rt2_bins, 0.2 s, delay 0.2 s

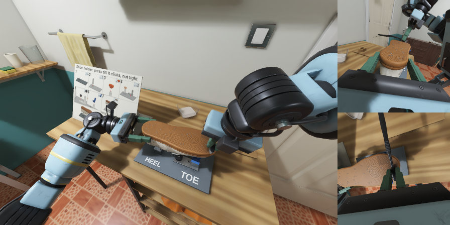R 413 -156 170, 30 3 -95, -45 -87 -18, 12. L 514 34 141, -23 -97 -1, -97 23 -2, 74. Base. Camera 215 -7 467, 77 -7 -64, -8 -100 0

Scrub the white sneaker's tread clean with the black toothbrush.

0 137 123 128 128 128 128 255 128 128 128 128 128 128 102 128 128 128
